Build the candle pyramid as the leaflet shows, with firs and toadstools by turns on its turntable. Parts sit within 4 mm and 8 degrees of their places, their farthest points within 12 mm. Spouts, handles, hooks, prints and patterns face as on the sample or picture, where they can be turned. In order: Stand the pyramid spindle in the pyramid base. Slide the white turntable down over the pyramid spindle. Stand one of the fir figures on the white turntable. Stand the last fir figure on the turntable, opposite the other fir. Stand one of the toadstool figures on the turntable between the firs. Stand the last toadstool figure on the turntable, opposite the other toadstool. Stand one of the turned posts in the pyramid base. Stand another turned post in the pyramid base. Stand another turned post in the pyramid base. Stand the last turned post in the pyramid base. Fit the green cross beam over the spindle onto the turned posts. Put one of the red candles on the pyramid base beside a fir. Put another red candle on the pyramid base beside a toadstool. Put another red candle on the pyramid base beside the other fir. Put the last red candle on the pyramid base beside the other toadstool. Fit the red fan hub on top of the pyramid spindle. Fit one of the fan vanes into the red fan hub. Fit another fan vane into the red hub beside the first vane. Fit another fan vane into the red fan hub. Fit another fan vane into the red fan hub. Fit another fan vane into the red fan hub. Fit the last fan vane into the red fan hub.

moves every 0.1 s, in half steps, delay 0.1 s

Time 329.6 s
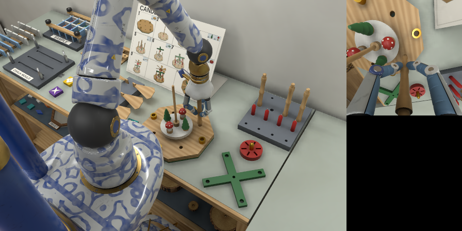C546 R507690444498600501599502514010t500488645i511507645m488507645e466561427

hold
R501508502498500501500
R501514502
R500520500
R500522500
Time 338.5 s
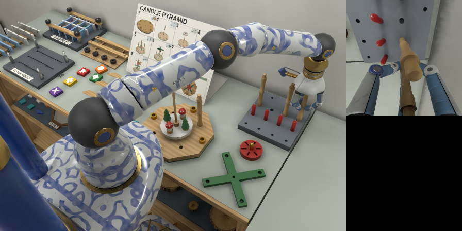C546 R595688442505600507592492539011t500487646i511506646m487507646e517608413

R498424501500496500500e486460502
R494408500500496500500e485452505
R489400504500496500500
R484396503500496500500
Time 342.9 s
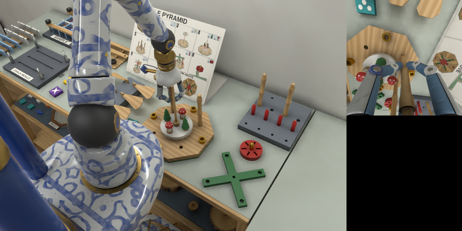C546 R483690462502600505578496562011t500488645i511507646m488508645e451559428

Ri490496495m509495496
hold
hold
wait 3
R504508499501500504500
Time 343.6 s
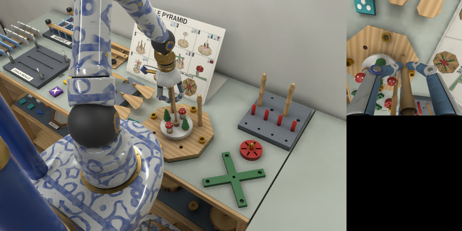C546 R483690462502600505578495562010t500488645i511507646m488508645e451559428

R506512498502500508500
R506516498502502508500
R501522497
R499526498499500503500
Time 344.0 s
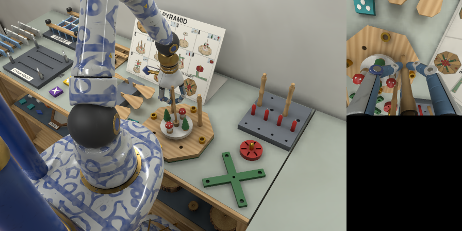C546 R483692462498600506579498561010t500488645i510507645m488508645e456559428

R499526498
R500520500
Ri491493495m509494495
R499510498
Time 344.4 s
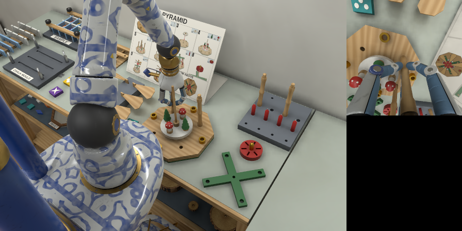C546 R483694462498600506579498561010t500488645i510507645m488508645e458561430

R499504498
R499500498
R499496498
R500496500
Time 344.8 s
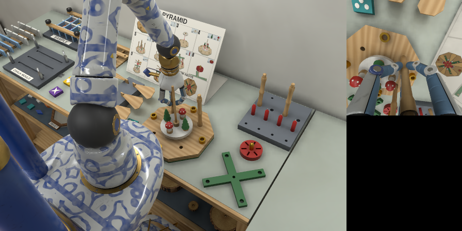C546 R483694462498600506579498561010t500488645i511507646m488508645e457561429

R500496500
hold
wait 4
R497496499501500497500
R496496499501500496500
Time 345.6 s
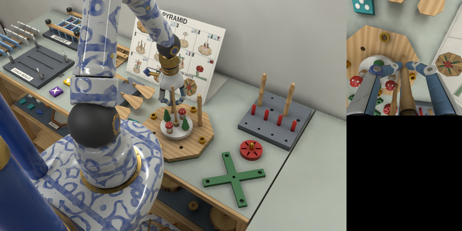C546 R483693462498600506579498561011t500487646i511507646m488507645e457561429

R496498499500500494500
R496498501500500494500
hold
hold
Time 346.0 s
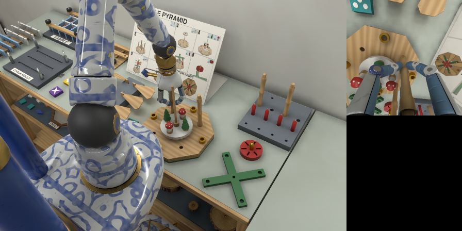C546 R483693462502600506579495561010t500487646i510506646m488507645e454560429

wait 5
Rt500504499i495498498m505497498
Rt500501500i499500500m501500500
Rt500499500i501500500m499500500
Rt500498499i501501499m499501499
Rt500498499i502501499m498501499
Rt500497500i503501500m498502500
R499500498t500491501i509505501m492504501
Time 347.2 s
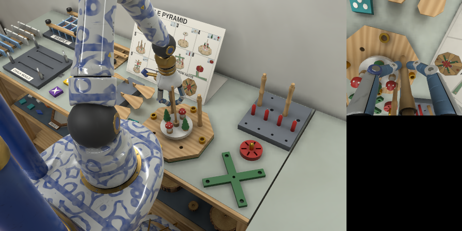C546 R483693462502600506579495561015t500485646i512507646m486508645e454560429

Rt500486501i513507501m488507501
Rt500482501i516509501m484509501
Rt500482500i517510500m483510500
Rt500483500i516509500m485509500
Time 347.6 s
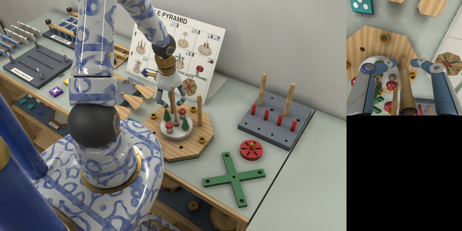C546 R483693462502600506579495561036t500474647i522512646m477513646e454560429

Rm491505500
hold
Rm498501500
R500492500
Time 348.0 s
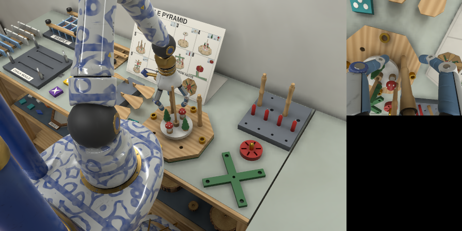C546 R483693462502600506579495561075t500454647i539522647m461522647e454560429

R500482500
R500468500
R500454500
R500438500
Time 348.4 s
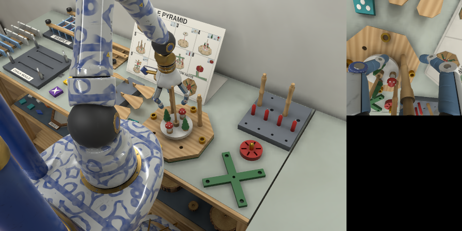C546 R483689462502600506579495561076t500454647i540523647m460523647e452558427

R500422500
R501420502
R501428502497498499500e473472460
R510444499e483482472
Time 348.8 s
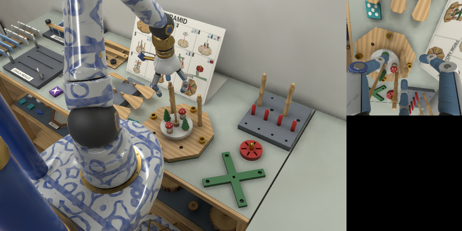C546 R482674461502600507579495561076t500454647i540523647m460523647e447550417

R525464498
R547480496498496501500
R572490494498494501500
R590494492498494501500
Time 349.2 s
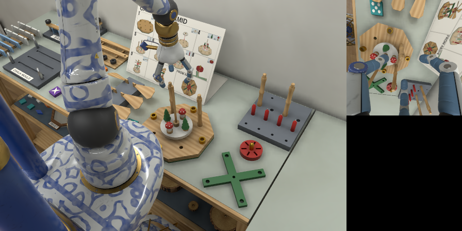C546 R488665461502600505578495563076t500454647i540523647m460523647e447548414

R599496489498492501500
R603496488500492500500
R606496489499492498500
R606496489499492498500
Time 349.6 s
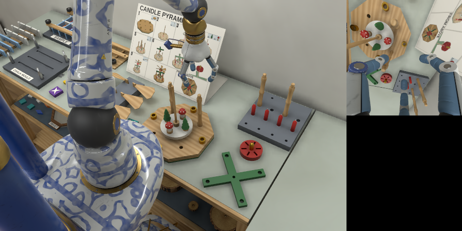C546 R509664459501600504574497567076t500454647i540523647m460523647e458551417

R606496489498494501500
R605494488498494501500e559536519
R606494489499492498500
R604496490499492498500
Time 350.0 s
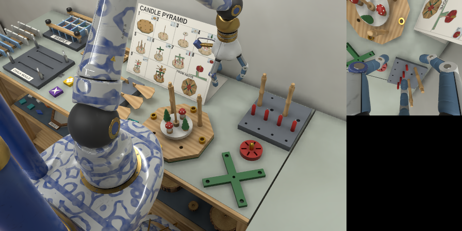C546 R532662456500600502570498571076t500454647i540523647m460523647e471558421

R605496488500492500500
R605496488500492500500
R605496488499494498500
R604496490499494498500
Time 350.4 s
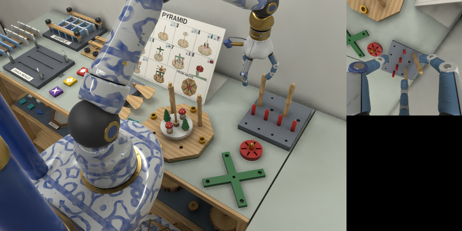C546 R555661453500600502566499575076t500454647i540523647m460523647e487568422

R604496490499492498500
R596498491500492500500
R579504492502494499500
R555514495501496497500
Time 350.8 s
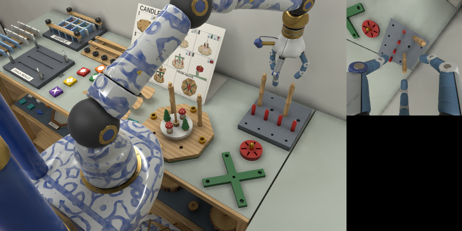C546 R577660451499600500562501579076t500454647i540523647m460523647e504585419

R530520497
R513518500
hold
R501502502500498500500
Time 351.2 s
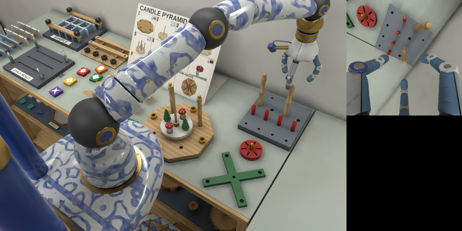C546 R585664450500600500560500580076t500454647i540523647m460523647e511595417

hold
R502500499500500500500
hold
hold
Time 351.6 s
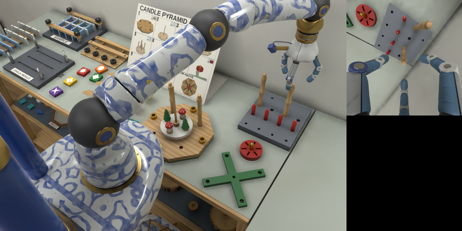C546 R585664450500600500559500580076t500454647i540523647m460523647e512596417

hold
R499510498t500506500i495497500m505497500
R499524498500502500500t500511500i490495500m510494500
R499544498t500512500i490494500m510494500
R500560500t500513500i489494500m510494500
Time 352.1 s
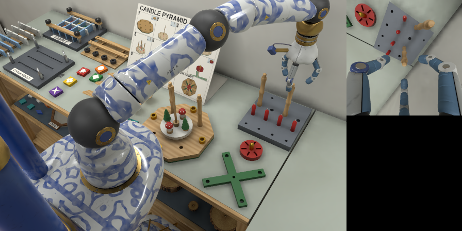C546 R585667450500600500560500580067t500459647i536521647m464521647e512597417

R498572501t500513500i489494500m511494500
R498574501499500498500t500513500i489494500m511494500
R499566498t500513500i489494500m511494500
R499554498t500511500i489493500m511494500
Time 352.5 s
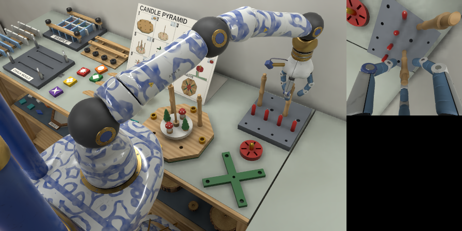C546 R585682450500600500560500580036t500476647i523513647m477514647e512602418

R500540500t500506500i495497500m506496500
R500524500t500504500i495497500m505497500
R500512500t500503498i496498498m503498498
Rt500507497i492495496m507496496
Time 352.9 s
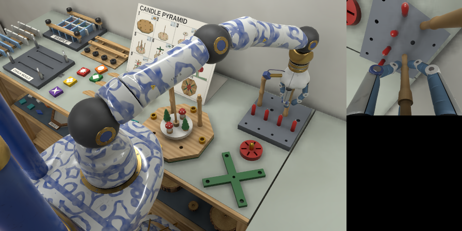C546 R585691450501600499560500580016t500485647i515508647m485508647e513607419

Rt500509496i489494494m510494494
hold
Rm510494495
hold
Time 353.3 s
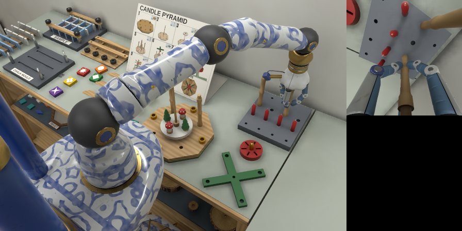C546 R585691450501600499560500580012t500488646i512507646m487507646e513607419

hold
R500488500i490494494m510495495
R500474500
R498458501
R496446499e489468506
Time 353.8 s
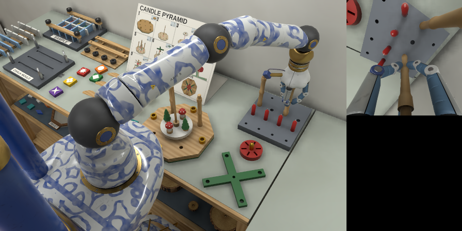C546 R585689450501600500560500580011t500488646i512507646m487507646e513606418

R486432496e478448511
R472426492e469426508
R454438487
R436460483
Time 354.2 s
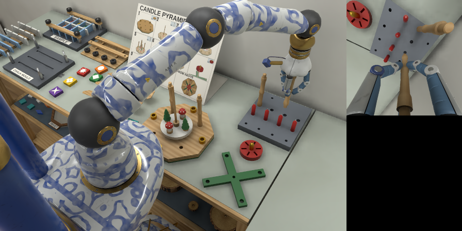C546 R582675449501600500560499580011t500488646i512507646m487507646e508594420

R417484478
R408500475
R412512475
R426520479
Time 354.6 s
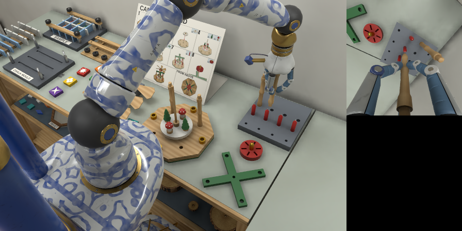C546 R565671444501600501560499580011t500488646i512507646m487507646e495574421

R454524487
R479524494
R493516498
R497506499498500501500
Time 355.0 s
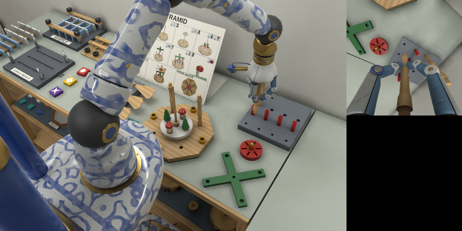C546 R555676441501600500560499580011t500488646i512507646m487507646e490569421

hold
hold
B499500500
B493499500
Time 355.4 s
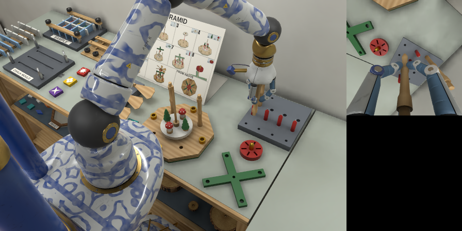C546 R554676441501600499560500580011t500488646i512507646m487507646e490569421

B486497500
B484496501
Rt500508496i491495495 B491498501
hold
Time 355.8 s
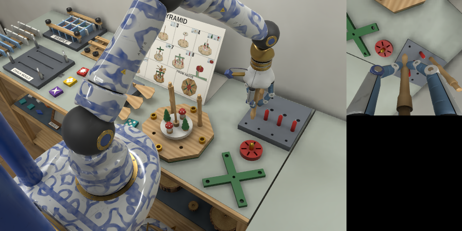C546 R552676436501600500560500580011t500488646i512507646m487507646e488569417

hold
hold
hold
hold
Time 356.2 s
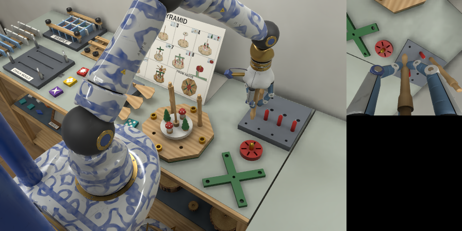C546 R552676437501600499560500580011t500488646i512507646m487508646e487569416

hold
R500504500
R500514500e500514500
R500524500e499526498
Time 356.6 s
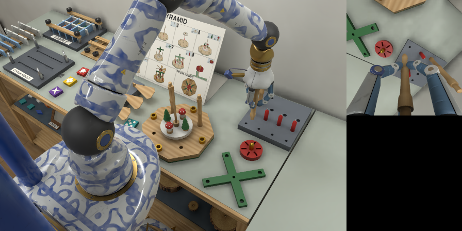C546 R552677437501600499560500580011t500488646i512507646m487508646e487570416

R500522500e497524499
hold
hold
hold
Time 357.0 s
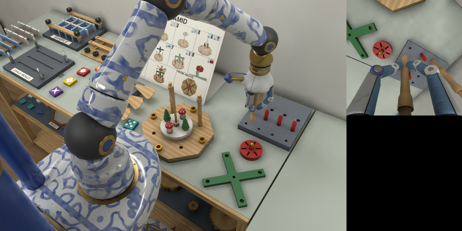C546 R552681437501600499560500580011t500488646i512507646m487508646e487574416

R499502498
hold
R500500500
B498501498
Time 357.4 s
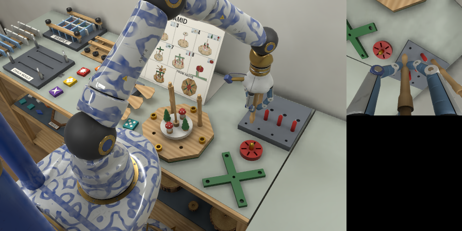C546 R552681437501600499560500580011t500488646i512507646m487508646e487574416

B495502495
B495502496
hold
hold
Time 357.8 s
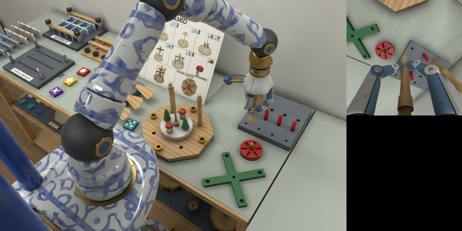C546 R551681435501600500561500579011t500488646i512507646m487508646e487574415

hold
hold
R488498495500496500500
R473498494500490500500
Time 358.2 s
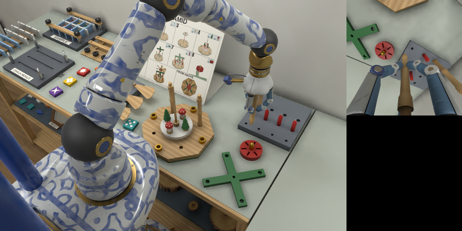C546 R551681435501600499561500580011t500488646i512507646m487508646e487574415

R452498488500482500500
R433498482500476500500
R417496479500470500500
R406496476498466501500
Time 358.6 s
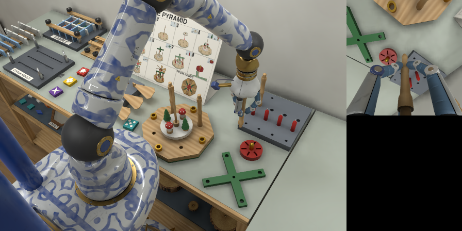C546 R539681432501600500548500588011t500488646i512507646m487508646e481567412

R401496473499466503500
R399496474499466503500
R402496475501464502500
R402496475501464502500
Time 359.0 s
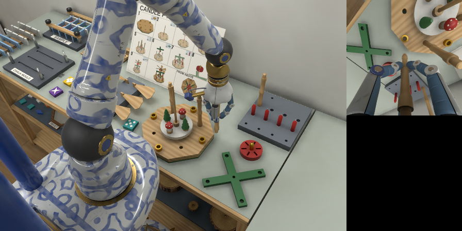C546 R517680426501600500524500597011t500488646i512507646m487508646e471557406

R403496473499464503500
R406498476498466501500
R420504480498470501500
R436510483499476503500
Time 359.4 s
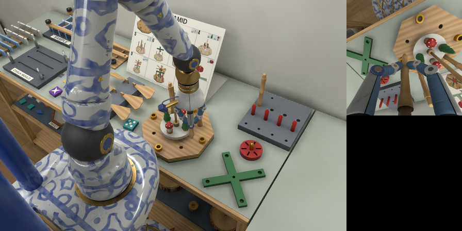C546 R497680421501600500497500600011t500488646i512507646m487508646e462549398

R461518490499484503500
R482520495501490502500
R493514498501494502500
hold
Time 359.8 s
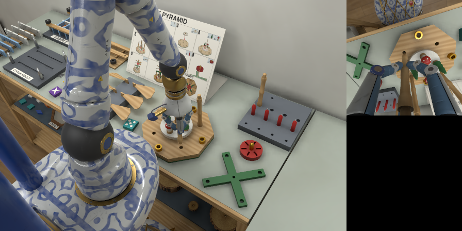C546 R489684419500600500486500599011t500488646i512507646m487508646e460549397

hold
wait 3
Ri491496496
hold
hold
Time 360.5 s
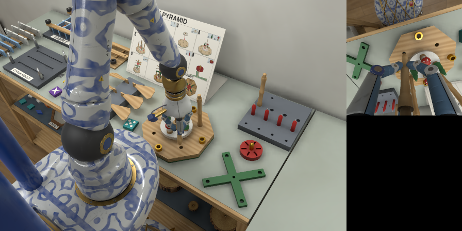C546 R489684419500600500485500599011t500488646i512507646m487508646e461549397

R501510497501500497500
R501520496503500495500
R499522498
R500518500
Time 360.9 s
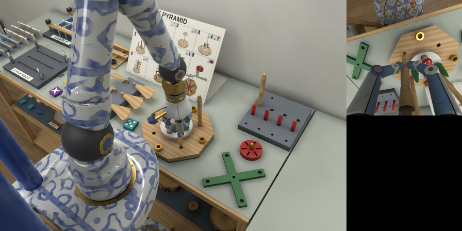C546 R489687419501600501485499599011t500488646i512508646m488508646e462550398

R500514500
R500512500
hold
hold
